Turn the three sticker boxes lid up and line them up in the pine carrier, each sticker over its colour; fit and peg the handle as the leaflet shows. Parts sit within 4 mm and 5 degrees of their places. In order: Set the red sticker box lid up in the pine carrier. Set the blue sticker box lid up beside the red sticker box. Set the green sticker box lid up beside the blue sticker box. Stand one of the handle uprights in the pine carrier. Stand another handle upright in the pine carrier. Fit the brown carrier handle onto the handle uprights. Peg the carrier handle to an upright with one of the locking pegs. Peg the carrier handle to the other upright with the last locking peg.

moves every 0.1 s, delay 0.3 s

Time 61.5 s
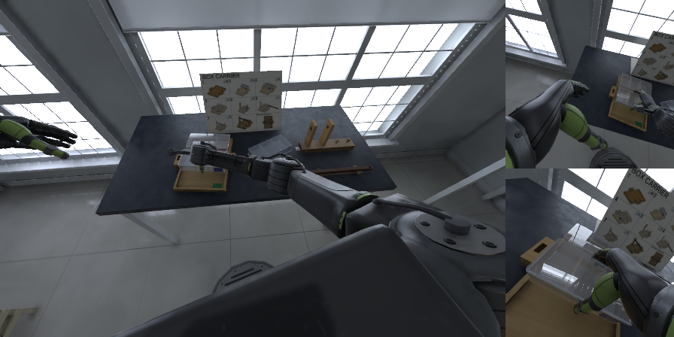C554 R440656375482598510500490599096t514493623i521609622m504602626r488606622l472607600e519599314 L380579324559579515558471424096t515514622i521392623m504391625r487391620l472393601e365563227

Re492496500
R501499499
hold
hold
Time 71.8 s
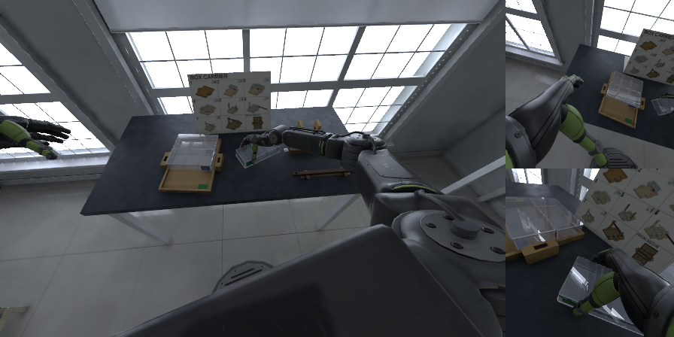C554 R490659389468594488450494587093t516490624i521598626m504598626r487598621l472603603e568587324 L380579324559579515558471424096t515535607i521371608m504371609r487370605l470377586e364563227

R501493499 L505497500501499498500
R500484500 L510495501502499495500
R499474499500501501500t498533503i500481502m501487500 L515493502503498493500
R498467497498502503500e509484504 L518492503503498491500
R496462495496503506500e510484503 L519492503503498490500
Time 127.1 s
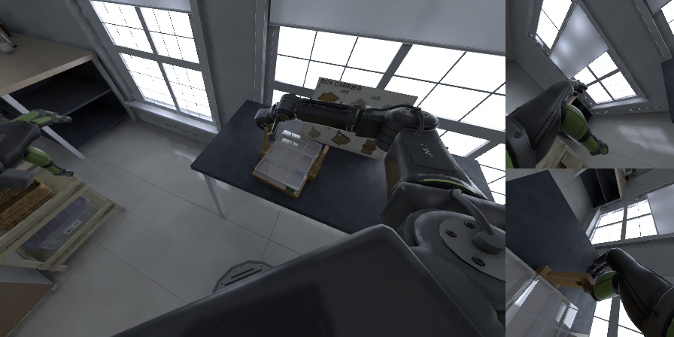C554 R512627397526588540413503549008t512534624i520557625m505556625r490543556l478541551e582569324 L380579323492582557511557419096t515520618i521386620m504386621r487385617l472388597e365559203

R503505499
R503499499e500496501
R502496499e502494500
R501493499
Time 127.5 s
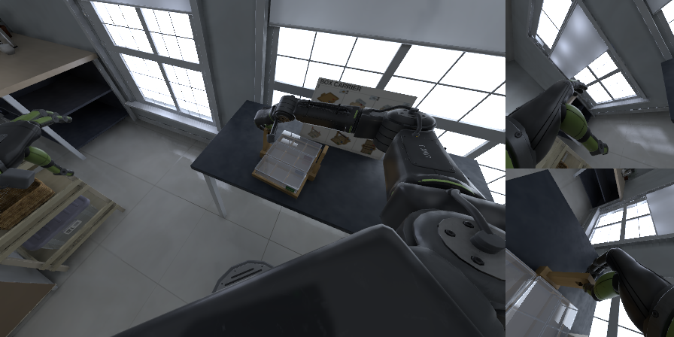C554 R512627398526587541413503549008t512534624i520557625m505556624r490543556l478541551e581569325 L380579324492582557511557419096t515520618i521386620m504386621r487385617l472388597e365559204

R501493499
hold
hold
R499495499
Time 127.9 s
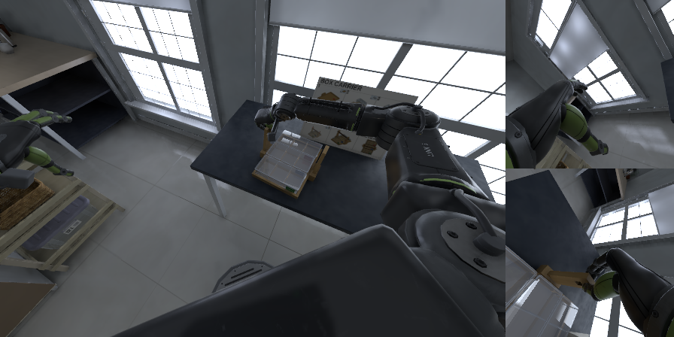C554 R513627396526588539413504549008t513534624i520557625m505556625r490543556l478541551e582568324 L380579323492582557511557419096t515520618i521386620m504386621r487385617l472388597e365559203

hold
hold
Rt504529488i500485494m500485492
Rt501510497i500495499m500495498
Rt500499500i500501500m501501500
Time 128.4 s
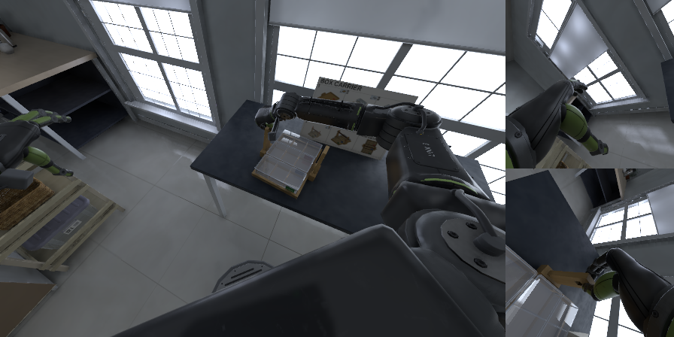C554 R513626397526588540413504549008t513534624i520557625m505556624r490543556l478541551e582567324 L380579323492582557511557419096t515520618i521386620m504386621r487385617l472388597e364559203

Rt500498500i499503500m502503500
Rt499496500i499505500m501505500
Rt500485499i500518500m501518500r500498503l500500503
Rt501482499i502518500m501519500r500497504l500499503
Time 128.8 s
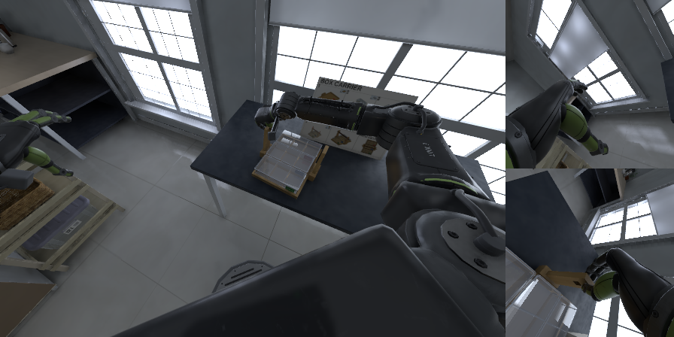C554 R512625397526588540413504548011t514531625i521558625m504557625r490543556l478541551e582567324 L380579323492582557511557419096t515520618i521386620m504386621r487385617l472388597e365559203

Rt501488499i503513500m501514500r500498506l501498506
Rt501496500m501506500l500499504
Ri502501500l500500503
R501498499r500500502l500500502
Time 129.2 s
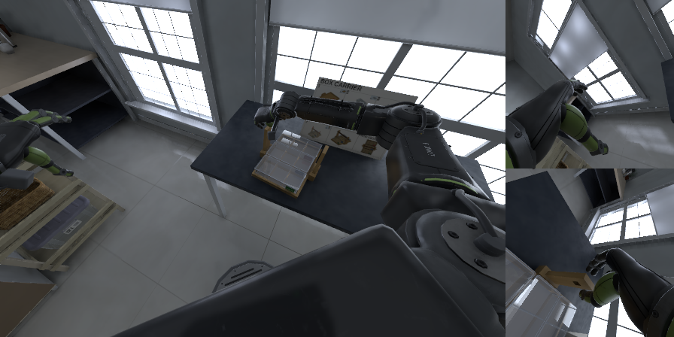C554 R512625397526588540413504549044t514516624i521576625m505575625r490540560l478541554e582567324 L380579323492582557511557419096t515520618i521386620m504386621r487385617l472388597e365559203

R501492499r500500502
R502485499r500500502
R506480498500501501500r500500502l501500501
R513478497499503502500
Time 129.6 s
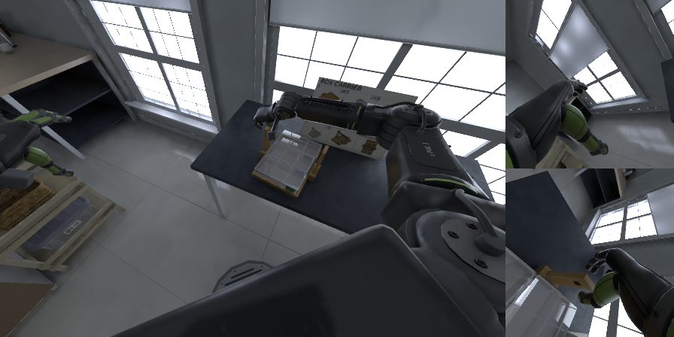C554 R512625397526588540413504549048t515515624i524578625m506578625r490540564l478540558e582567324 L380579323492582557511557419096t515520618i521386620m504386621r487385617l472388597e365559203

R530485496497506503500
R545493494496509505500
R552499493495511506500
R553499493495511507500
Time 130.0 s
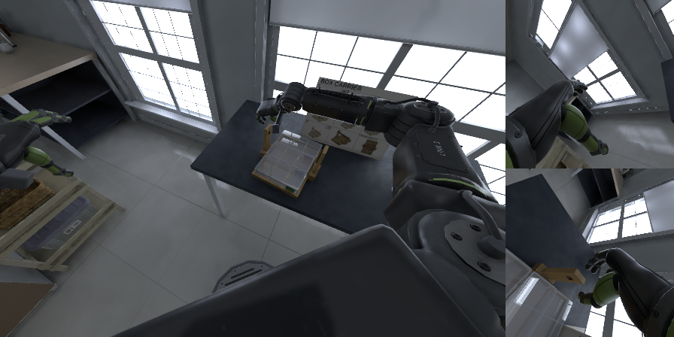C554 R516617396526589538414503551048t515515624i524578625m506578625r490540566l479539559e585564323 L380579323492582557511557419096t515520618i521386620m504386621r487385617l472388597e365559203

R554501493495511507500
R553501493495511506500
R554504492495512506500
R555506492495512507500
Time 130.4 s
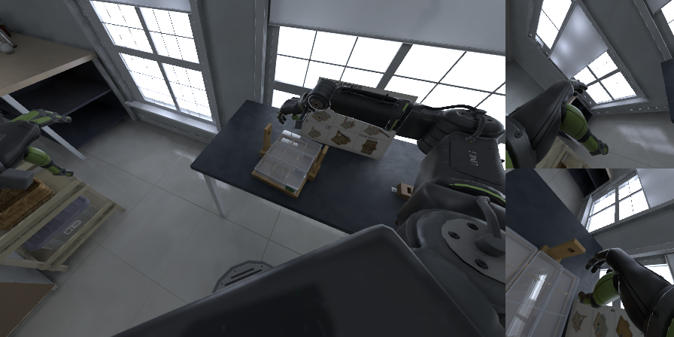C554 R538617393522593528423499564048t515515624i524578625m506578625r490540566l479540559e598563314 L380579323492582557511557419096t515520618i521386620m504386621r487385617l472388597e364559203

R552508493495511506500
R549509493496510506500
R547511493496510506500
R547512493496510506500
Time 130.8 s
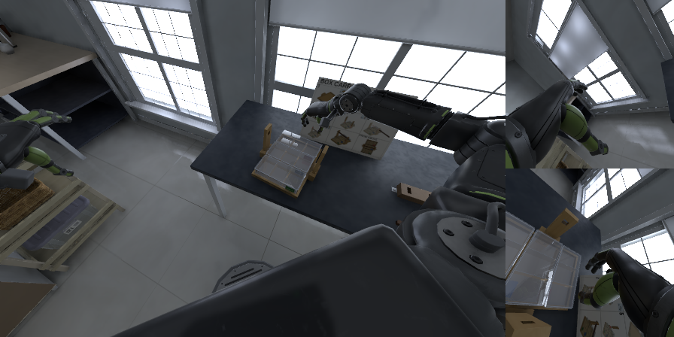C554 R561619389517597518436497577048t515515624i524578625m506578625r490540566l479539559e609561302 L380579323492582557511557419096t515520618i521386620m504386621r487385617l472388597e364559203

R548513493495510505500
R549515493495510505500
R549516493496510506500
R547516493496510506500
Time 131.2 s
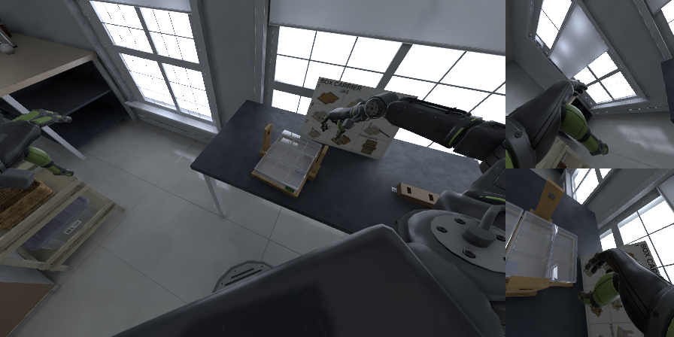C554 R584626386509599508450498586048t515515624i524578625m506578625r490540566l479540559e615559293 L380579323492582557511557419096t515520618i521386620m504386621r487385617l472388597e364559203

R540513493497509505500
R530509495498506503500
R516504497499503501500
hold
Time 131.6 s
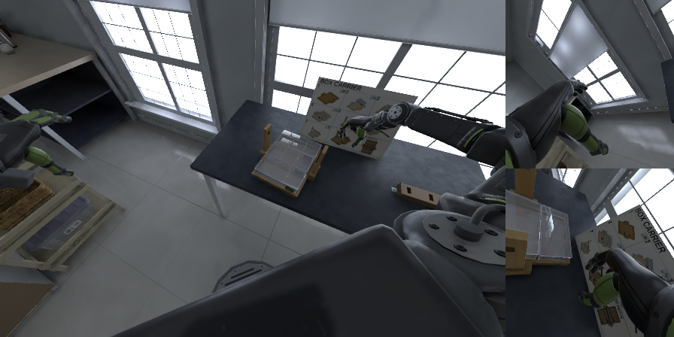C554 R602632384502600502462499592048t515515624i524578625m506578625r490540566l479539559e616559291 L380579323492582557511557419096t515520618i521386620m504386621r487385617l472388597e364559203

hold
R499498499500500500500
hold
hold
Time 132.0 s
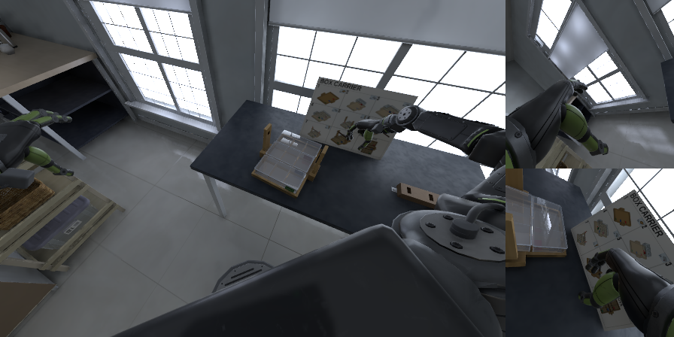C554 R608634383500600500465500594048t515515624i524578625m506578625r490540566l479540559e616559291 L380579323492582557511557419096t515520618i521386620m504386621r487385617l472388597e364559203

hold
hold
R499499498
R498499498
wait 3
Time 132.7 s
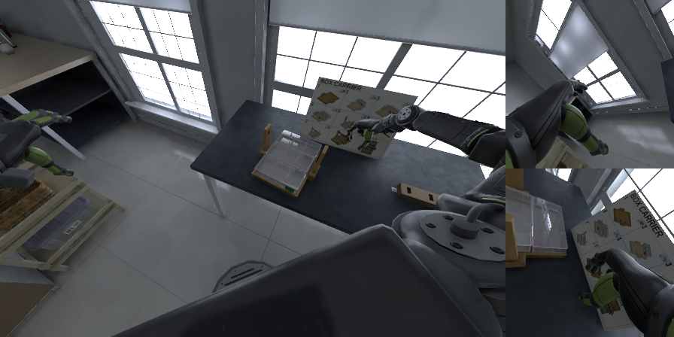C554 R608634383500600500465500594048t515515624i524578625m506578625r490540566l479539559e616559291 L380579323492582557511557419096t515520618i521386620m504386621r487385617l472388597e364559203

B501500497
B502501490
B505502478
B508503466
B510503456
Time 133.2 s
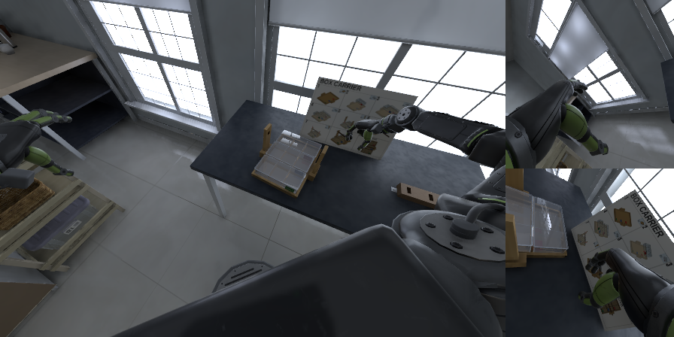C554 R607634383500600500465500594048t515515624i524578625m506578625r490540566l479540559e616559291 L380579323492582557511557419096t515520618i521386620m504386621r487385617l472388597e364559204

B512504447
B514505439
B515505432
B517505426
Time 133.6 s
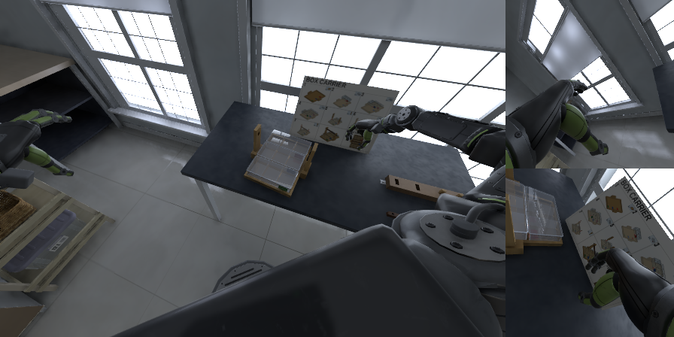C554 R607634383500600500465500594048t515515624i524578625m506578625r490540566l479540559e616559291 L380579323492582557511557419096t515520618i521386620m504386621r487385617l472388597e364559204

B518506423
B518506421
B517505422
B517505424
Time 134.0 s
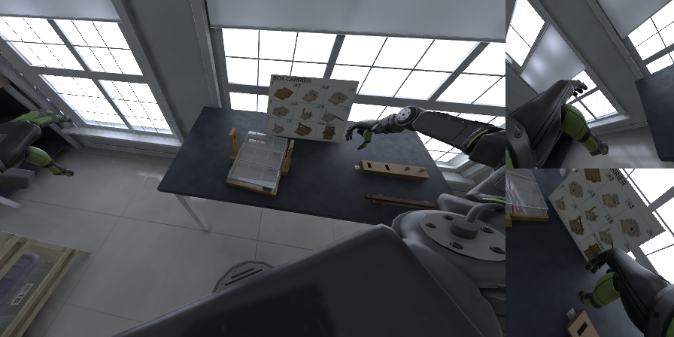C554 R607634383500600500465500594048t515515624i524578625m506578625r490540566l479540559e616559291 L380579324492582557511557419096t515520618i521386620m504386621r487385617l472388597e364559204

B516505428
B515505434
B514505441
B512504449
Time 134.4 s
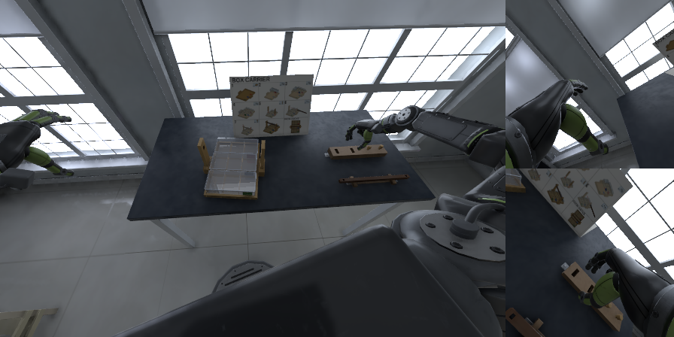C554 R607634383500600500465500594048t515515624i524578625m506578625r490540566l479540559e616559291 L380579323492582557511557419096t515520618i521386620m504386621r487385617l472388597e364559203

B509503459
B507503469
B504502481
B502500492
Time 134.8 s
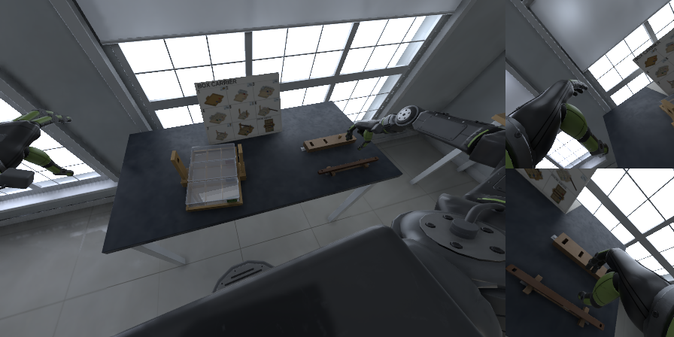C554 R608634382500600500465500594048t515515624i524578625m506578625r490540566l479539559e616559290 L380579323492582557511557419096t515520618i521386620m504386621r487385617l472388597e364559203

hold
hold
hold
hold
